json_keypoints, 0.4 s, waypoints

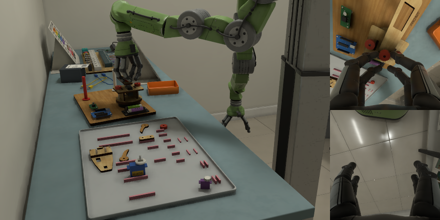R 71 -458 519, 0 0 -100, 99 13 0, 126, tips 18 -74 147, 18 74 147, -18 74 147, -18 -74 147. L 556 -17 950, -8 7 -99, -64 -77 -1, 23, tips 19 18 147, 18 -22 147, -18 -14 145, -18 13 145. Base. Camera 314 1283 1314, 8 -93 -36, -100 -7 -3
{"right": {"points": [70.5, -458.4, 639.5, -1.9, -467.8, 519.5, 142.9, -448.6, 519.5], "thumb": [18.4, -73.9, 146.7], "index": [18.4, 73.7, 146.7], "middle": [-18.4, 73.7, 146.7], "ring": [-18.4, -73.7, 146.7]}, "left": {"points": [565.4, -26.0, 1069.1, 542.3, -34.0, 949.7, 569.9, -0.5, 950.0], "thumb": [19.2, 17.8, 146.8], "index": [18.4, -21.7, 146.8], "middle": [-18.4, -13.8, 144.8], "ring": [-18.4, 13.4, 144.9]}, "base": [0.0, 0.0, 0.000]}

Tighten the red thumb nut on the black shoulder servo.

{"right": {"points": [70.6, -458.6, 639.3, -1.8, -468.0, 519.3, 143.1, -448.7, 519.4], "thumb": [18.4, -73.8, 146.7], "index": [18.4, 73.6, 146.7], "middle": [-18.4, 73.6, 146.7], "ring": [-18.4, -73.6, 146.7]}, "left": {"points": [565.4, -26.4, 1073.6, 553.5, -54.2, 954.1, 552.9, 2.2, 954.4], "thumb": [18.1, 26.6, 146.8], "index": [18.4, -25.6, 146.8], "middle": [-18.4, -23.6, 146.1], "ring": [-18.4, 24.2, 146.3]}, "base": [0.1, -0.1, 0.000]}
